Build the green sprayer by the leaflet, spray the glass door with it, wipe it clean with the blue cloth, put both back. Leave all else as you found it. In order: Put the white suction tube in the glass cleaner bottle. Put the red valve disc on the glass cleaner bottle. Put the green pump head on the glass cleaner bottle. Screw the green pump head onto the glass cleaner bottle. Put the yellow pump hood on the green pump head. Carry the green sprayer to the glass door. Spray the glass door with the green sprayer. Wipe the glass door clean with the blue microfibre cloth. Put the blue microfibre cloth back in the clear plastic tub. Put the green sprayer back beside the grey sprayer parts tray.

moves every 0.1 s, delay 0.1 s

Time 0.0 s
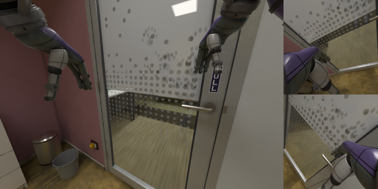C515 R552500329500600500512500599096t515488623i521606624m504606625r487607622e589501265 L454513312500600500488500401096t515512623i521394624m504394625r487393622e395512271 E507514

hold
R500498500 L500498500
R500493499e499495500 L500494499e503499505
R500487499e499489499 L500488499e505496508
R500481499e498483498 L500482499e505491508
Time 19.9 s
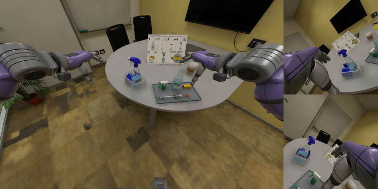C548 R553564343486591540469458585096t515488623i521606624m504606625r487607622e614558251 L448564344515591539469542415096t515512623i521394624m504394625r487393622e376538252 E500548

B518459507
B519458508
B519457508
B519457508
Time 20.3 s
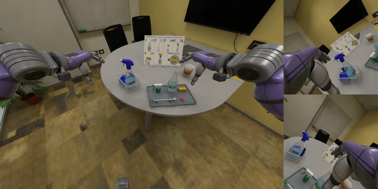C548 R553564343486591540469458585096t515488623i521606624m504606625r487607622e614558251 L448564344515591539469542415096t515512623i521394624m504394625r487393622e377538252 E500548

B519458507
B519458507
B519458508
B518458508
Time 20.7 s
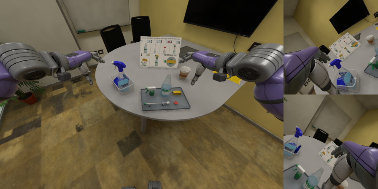C548 R553564343486591540469458585096t515488623i521606624m504606625r487607622e615558251 L448564344515591539469542415096t515512623i521394624m504394625r487393622e377538252 E500548

B518459507
B518459507
B517461507
B517463507
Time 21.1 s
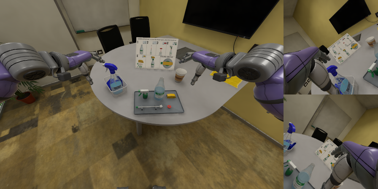C548 R553564343486591540469458585096t515488623i521606624m504606625r487607622e614558251 L448564344515591539469542415096t515512623i521394624m504394625r487393622e376538252 E500548

B517463507
B515466506
B514467506
B514469505
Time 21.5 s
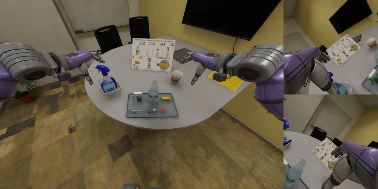C548 R553564343486591540469458585096t515488623i521606624m504606625r487607622e615558251 L448564344515591539469542415096t515512623i521394624m504394625r487393622e377538252 E500548

B513470505
B512472505
L500500500 B511474505
B510477504
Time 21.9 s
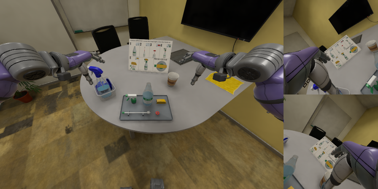C548 R553564343486591540469458585096t515488623i521606624m504606625r487607622e615558252 L448564344515591539469542415096t515512623i521394624m504394625r487393622e377538252 E500548

B510479504
B509482503
B507484503
B506486503
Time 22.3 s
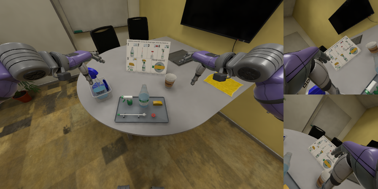C548 R553564343486591540469458585096t515488623i521606624m504606625r487607622e615558252 L448564344515591539469542415096t515512623i521394624m504394625r487393622e378538252 E500548

B505489502
B504491501
B502494501
hold
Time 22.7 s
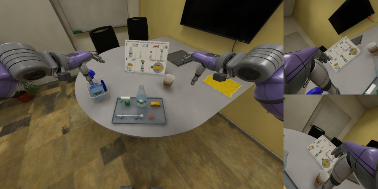C548 R553564343486591540469458585096t515488623i521606624m504606625r487607622e616558252 L448564344515591539469542415096t515512623i521394624m504394625r487393622e378538252 E500548

hold
hold
hold
hold
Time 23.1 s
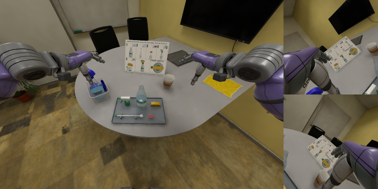C548 R553564343486591540469458585096t515488623i521606624m504606625r487607622e617558252 L448564344515591539469542415096t515512623i521394624m504394625r487393622e379538253 E500548

hold
hold
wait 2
Ri501500500r500489501
Ri502500500m501500500r500458494
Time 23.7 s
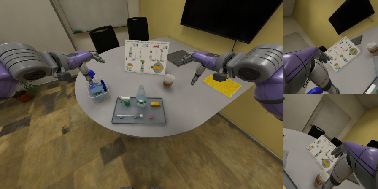C548 R553564343486591540469458585096t515488623i521606624m504606625r487606622e616558252 L448564344515591539469542415096t515512623i521394624m504394625r487393622e379538253 E500548

Ri502500500m502500500r502437467
Rm502500500r503450448
Rr502478456
Rr501498478
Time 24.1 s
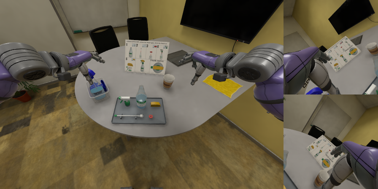C548 R553564343486591540469458585096t515488623i523606624m506606625r490540580e616558252 L448564344515591539469542415096t515512623i521394624m504394625r487393622e379538253 E500548

Rr500500492
hold
Rr500500498 Lm500502500
Li498500500m500519499r500511501
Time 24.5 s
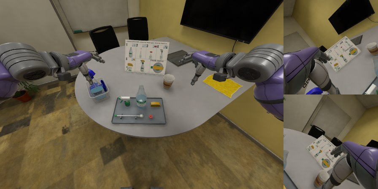C548 R553564343486591540469458585096t515488623i523606624m506606625r490540567e616558252 L448564344515591539469542415096t515512623i521394624m504394625r487393622e379538253 E500548

Li496500500m500544485r500542494
Li495500500m502555462r502563467
Lm502540457r503550448
Li498500500m502517470r502522456
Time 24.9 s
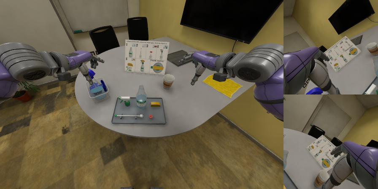C548 R553564343486591540469458585096t515488623i523606624m506606625r490540566e616558252 L448564344515591539469542415076t515512623i517395624m505448599r488450602e379538253 E500548

Lr501502478
Lm500501494r500500492
Ri501498501m500499500 Li500501500m500500495
R498507498499499499500t500506501i501491501m500494500 L505504497499499500500t500494502i500506502r500500498
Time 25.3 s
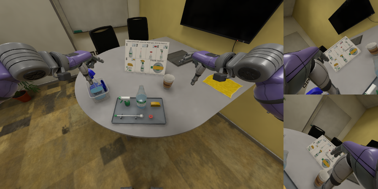C548 R553564343486591540469458585096t515488623i523606624m506606625r490540566e616558252 L448564344515591539469542415072t515512623i515395624m506457577r490460567e379538253 E500548

R496518496496498498500t500511501i500486501m500488500 L512510493498498500500t500489501i500511501
R493533492493497497500t500512501i500488500m500488500 L523519487497497501500t500489501i500515501
R490544489491496496500t500513500i500490500m500488500 L531526482495496501500t500489500i500511500
R488551487489495495500t500512500i500489500m500488500 L536530479494495501500t500489500i500510500
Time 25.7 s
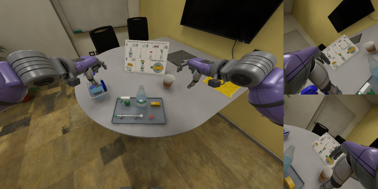C548 R551574340487593533466464587078t515500624i524591625m506594625r490540566e616560252 L454570340513592537471539413053t515501625i515409626m506456574r490460566e380540255 E500548

R487555487488494495500t500513500i500489500m500488500 L538532478494494501500t500488500i500512500
R487555487488494495500t500513500i500490500m500488500 L538532478494494502500t500488500
R488553488489495495500t500506500i500498500m500497500 L538532478494494502500i500504500e528527531
R489545489491495496500t501521497i499490499m500491498r500500498 L538532479494494501500t500497500i500502500
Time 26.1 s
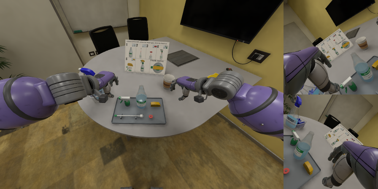C548 R546596335492598517456481588048t515515624i524578626m506579625r490540566e613566252 L469582331509595530478531408033t515487625i515422626m506456574r490460566e387551265 E500548

R491536491493496497500t500501500i500498500m500497500r500500501 L538535481494494501500t500498500
R495521494495498498500t500508499i500493499m500493499r500500499 L536539487493494502500t500498499i500506499
R498509497t499493501i501502500m500501501r500500501 L534541494493494502500t501489498i501513498m500500497r500500497
Ri500502500 L531544501494494501500t499500500i500499500m501500500r500500501e537526515
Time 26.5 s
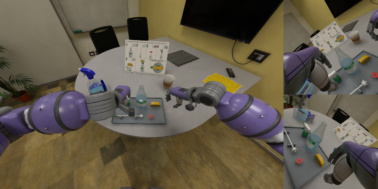C548 R543608331496600508452491587034t515524624i524572625m506573625r490540565e609571253 L484597324505598522486522404027t515483624i516426625m506456574r490460566e402563276 E500548

L528547507494494501500t499503501m500500501r500500501
L524546511494495501500
R500499501 L523545512494495501500t500502500
L519538511495495501500
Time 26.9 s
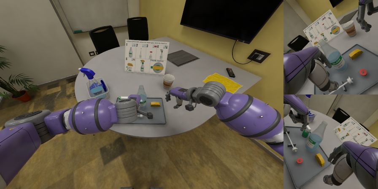C548 R543609331496600507452491587041t515519624i524575625m506575625r490540566e609571253 L495616326501599513493513401029t515484625i516423625m506456574r490460566e416574281 E500548

L515529509497496501500e522509503
L509517506e512504503
L503507503
hold
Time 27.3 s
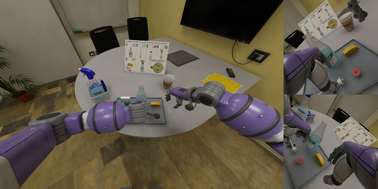C548 R543609331496600507452491587041t515519624i524575625m506575625r490540566e609571253 L501627329500600509498509400029t515484624i516423625m506456574r490460566e426578282 E500548

hold
L500502500t500499500
L501511500499500500500t501497500i500502500
L501521500t501490499i501509499m500500498r500500498
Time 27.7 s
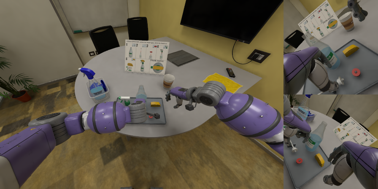C548 R543608331496600508452491587041t515519624i524575625m506575625r490540566e609571253 L501628330500600509498509400028t515483624i516423625m506456574r490460566e426579282 E500548

L500525500t500497500i500503500m500500499r500500499
L500526499500500499500t499502500i499499500m500500501r500500501
L501522499m500500501r500500501
L500517499t500503500
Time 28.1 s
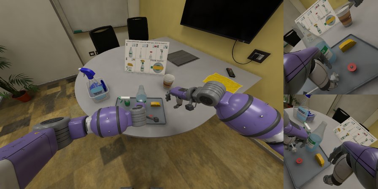C548 R543608331496600507452491587041t515519624i524575625m506575625r490540566e609571253 L501638329500600508498508400024t515480624i515426625m506457574r490460566e427582280 E500548

L500509500i500499500
hold
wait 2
Lt500495500i500504500
hold
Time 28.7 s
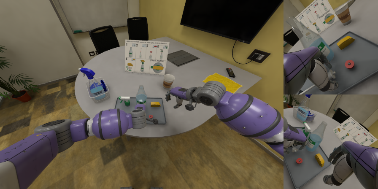C548 R543608331496600507452491587041t515519624i524575625m506575625r490540566e609571253 L501641329500600508498508400026t515482624i515425625m506456574r490460566e428584278 E500548

Li500504500
Lt500496500i500504500
Li500504500
Lt500497500i500504500
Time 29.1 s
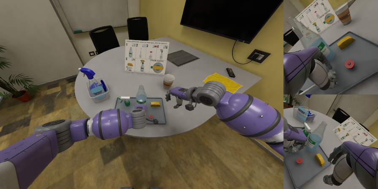C548 R543608331496600507452491587041t515519624i524575625m506575625r490540566e609571253 L501641329501600508498508400018t515477624i515429625m506457574r490460566e428584278 E500548

Lt500497500i500504500
Lt500497500i500504500
Lt500496500i500505500
Lt500497499i500504499
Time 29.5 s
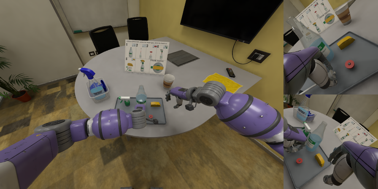C548 R543608331496600507452491587041t515519624i524575625m506575625r490540566e609571253 L501641329500600508498508400014t515473624i515433626m506457574r490460566e428584278 E500548

Lt501491498i501509497m500500498r500500498
Lt501485496i502515495m500500497r500500497
L500495500t501484495i502515495m500500497r500500497e499495504
L500487500t501483495i502515495m500500497r500500497
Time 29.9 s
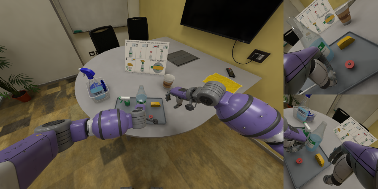C548 R543608331496600507452491587041t515519624i524575625m506575625r490540566e609571253 L501641329500600508498508400011t515472624i516436625m506456572r490460564e428584278 E500548

L500477501i502516495m500500497r500500497
L500470500m500500497r500500497
L500460501m500500497r500500497
L500451503500500499500e496482513
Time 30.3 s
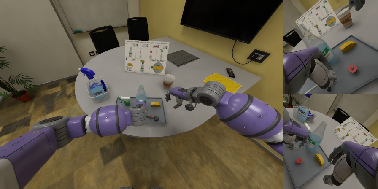C548 R543608331496600507452491587041t515519624i524575625m506575625r490540566e609571253 L501633330501600509498509400010t515471624i515436625m506456569r490460560e427581280 E500548

L501447508501498496500m500500497r500499497e495480514
L501446513502497490500e492483510
L501447516504496486500m500500497e491486506
L501447519505495485500m500499498r500499499e491487505
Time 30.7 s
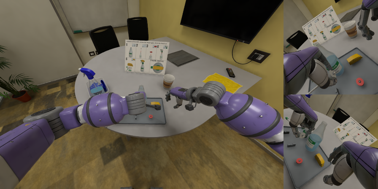C548 R543609331496600507452491587041t514519624i524575625m506575625r490540566e609571253 L501612332507599510501510401010t515471624i515436625m506456565r490459557e424574285 E500548

L501447520505495484500e494487506
L501448520504495484500e495488506
L501448520504495484500e497488506
L501447520505495484500e499488506
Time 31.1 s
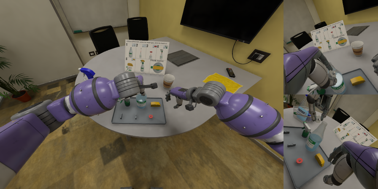C548 R543608331496600507452491587041t514519624i524575625m506575625r490540566e609571253 L503590340528594518510515402011t515471624i515436625m506455563r490458556e421569287 E500548

L500452518505495485500e499490504
L498457515505495484500e498494502
L497465512505494483500e496500498
L496479507505494483500
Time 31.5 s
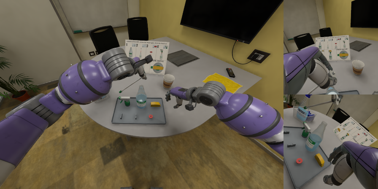C548 R543608331496600508452491587041t514519624i524575625m506575625r490540566e609571253 L503569348547584526521518404011t515471624i515436625m506455563r490458556e420565289 E500548

R495503500 L497485504506494483500
R486511499499501499500 L496488502506494482500
R473520498498502498500 L496489502506494482500
R463527498497503498500 L496489503505494482500
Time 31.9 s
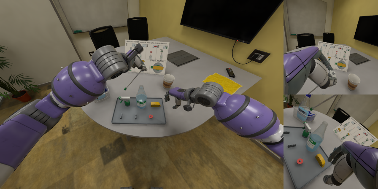C548 R541610331496600507453492588041t514519624i523575625m506575625r490540566e607573254 L503561351563569537534518408011t515471624i515436625m506455563r490458556e418569286 E500548

R457530497497504498500 L496489503505494482500
R456532497497504498500 L496489502506494482500e500516487
R460529497497503498500 L497489502506494482500
R469522498498503499500 L496488502506494482500
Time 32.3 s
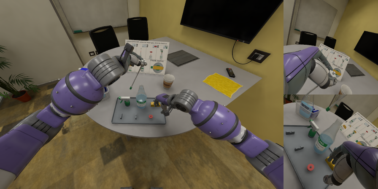C548 R525622330499600503457497590041t515519624i523575625m506575625r490540566e594585259 L501556352574548547546515412011t515471624i515436625m506455563r490458556e418576280 E500548

R480514499499502499500 L497489502506494481500
R491507499 L497489502506494481500
R498501500500500500500 L498489502505495482500
L497489502505495483500e514516490
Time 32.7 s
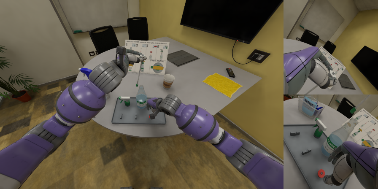C548 R516629329501600500459500591041t515519624i523575625m506575625r490540566e585590261 L500550353579524556556508417011t515471624i515436625m506455563r490458556e422584275 E500548

L498491502505495485500e514514491
L498493502504496488500
L499495502502497492500
hold
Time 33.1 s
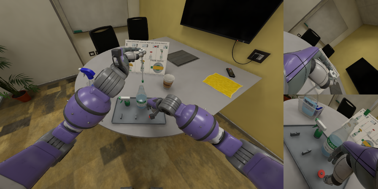C548 R516629329500600500459500591041t515519624i523575625m506575625r490540566e585590261 L499545354579503562562501421011t515471624i515436625m506455563r490458556e428590271 E500548

hold
hold
L499505498499500503500
L499512497497500506500
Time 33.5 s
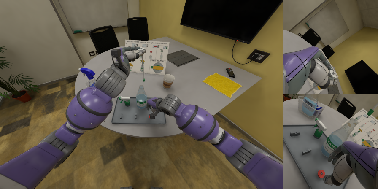C548 R516629329500600500459500591041t515519624i523575625m506575625r490540566e585590261 L499545355578501563563499422011t515471624i515436625m506455563r490458556e429590271 E500548

L498519497497500506500
L499525499498500503500e494505490
L500531500499500501500e495509484
R500501500 L500536500e498512480
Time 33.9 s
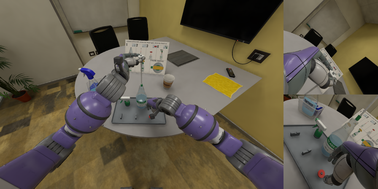C548 R516629329500600500459500591041t515519624i523575625m506575625r490540566e585590261 L498553354578508563563501422011t515471624i515436625m506455563r490458556e427591268 E500548

R500508500 L500545500e500515475
R500517499 L500552500e502516472
R500522500 L500557500e506516470
R500522500 L500555500e510515471
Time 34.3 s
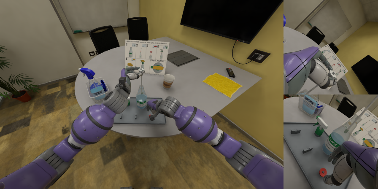C548 R516633329500600500459500591041t515519624i523575625m506575625r490540566e585591260 L498572354578508563563501422011t515471624i515436625m506455563r490458556e426597259 E500548

R500520500 L500550500e511513475
R500516500 L500539499
R500512500 L500527500
R500510499 L500520500
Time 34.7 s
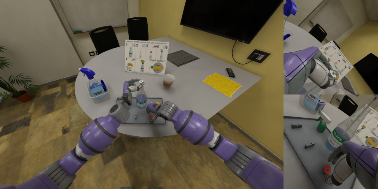C548 R516641329500600500459500591041t515519624i523575625m506575625r490540566e583592259 L498591354578508562563501422011t515471624i515436625m506455563r490458556e430602249 E500548

R500505500 L500514500
R500502500 L500514500
L500509500
R500500500
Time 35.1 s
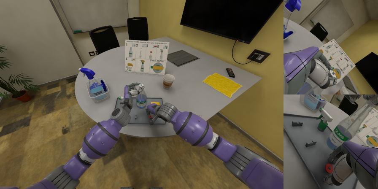C548 R516643329500600500459500591041t515519624i523575625m506575625r490540566e583593258 L499597354578508562563501422011t515471624i515436625m506455563r490458556e434604245 E500548

hold
hold
Rt500505500i500496500m500495500 Lt500492498i501508498
Lt499500500i500501500
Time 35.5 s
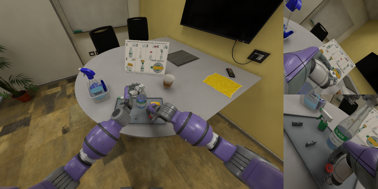C548 R516643329500600500459500591041t515519624i523575625m506575625r490540566e583593258 L498598354578508563563501422011t516471624i515436625m506455563r490458556e435605245 E500548

Rt500505500i500495500m500495500 Lt500501500i500499500
Rt500504500i500496500m500495500 Lt500501500i500498500
Rt500504500i500496500m500495500 Lt500502500i500498500
Rt500504500i500496500m500495500 Lt499502500i500498500
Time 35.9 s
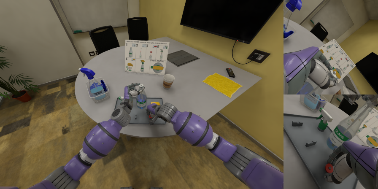C548 R516643329500600500459500591028t515525624i523569625m506568625r490540566e583593258 L498598354578508563563500422014t516474624i515433625m506455563r490458556e434605245 E500548

Rt500504500i500496500m500495500 Lt499509500i500492500m500501504r500501504
Rt500504500i500496500m500495500 Li500492500m500500506r500501505
Rt500499500i500495500m500497500 Lm500500506r500501505
Rt501503499i500499500m500498499 Lt500502500i500497500m500500506r500501505
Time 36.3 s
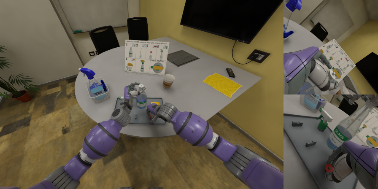C548 R516643329500600500459500591021t515528625i524565626m506564626r490540566e583593258 L498598354578508563563501422026t515482624i515426625m506456568r490459560e434605245 E500548

Rt501508498i499498499m500497498r500500497 Lm500501505r500501505
Rt501509498
R500497500i500496499m500496499r500500497 L495499496m500500502
R500492500i500496499r500500497 L487498490e483498492
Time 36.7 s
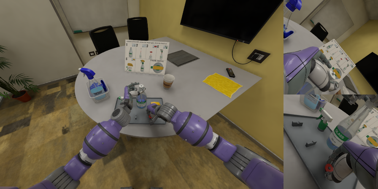C548 R516643329500600500459500591020t515529624i523565625m506563625r490540563e583593258 L498598354578508563563501422027t515483624i515424625m506457573r490460566e434605245 E500548

R500485500e504495505 L477498482
R500481500r500500497e505494507 L470498476
R500472500e505492508 L464498472
R500462500499501500500r500501498e505491511 L461501470499502501500e467490464
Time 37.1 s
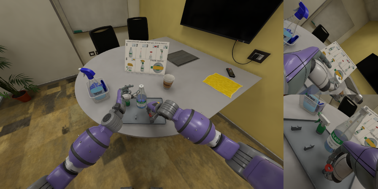C548 R516636329500600500459500591020t515529624i524565625m506563626r490540560e584591259 L488597346577508563563500422027t515483624i515424625m506456574r490460566e425603239 E500548

R499452501 L459503469
R498448503 L458506468499503501500
R496446507500497500500r500501498 L457506468499503501500e475482456
R492448513500493500500 L456506468499503501500
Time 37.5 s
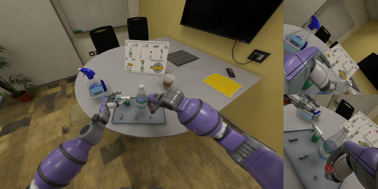C548 R515616330500600500460500592020t515529624i524564625m506563626r490541559e586587265 L471598333579511560560500420027t515483624i515424625m506456574r490460566e412598223 E500548

R488452519499489500500 L457507469500503501500
R484455525499485500500 L458507470500503502500
R482459529500482500500 L462506474499502501500
R481464531500482500500 L471504479499502501500
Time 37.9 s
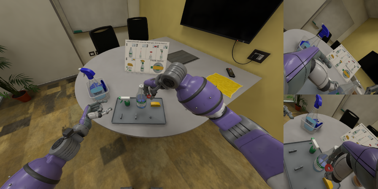C548 R510597338500600500444500583020t515529624i524564625m506563626r490542557e582579277 L453601320581513556557501418027t515483624i515424625m506456574r490460566e404589205 E500548

R483474529500486500500 L482503487
R484487526500492500500
R486500522 L498501499
R488507520501499501500
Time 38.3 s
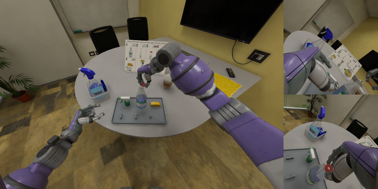C548 R503588350501600499431501572020t515529624i524564625m506563626r490542557e573570289 L447602315582514555556500417027t515483624i515424625m506456574r490460566e403585198 E500548

R491508514 L500500500
R496504507
R499501502
hold
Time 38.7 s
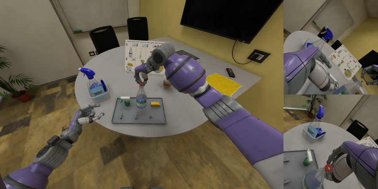C548 R500591355500600500431500572020t515529624i524564625m506563626r490542557e568569291 L447602315582514555556500417027t515483624i515424625m506456574r490460566e403585198 E500548

hold
R500502500
R500504500501500499500
R501506500
R501506500501500499500
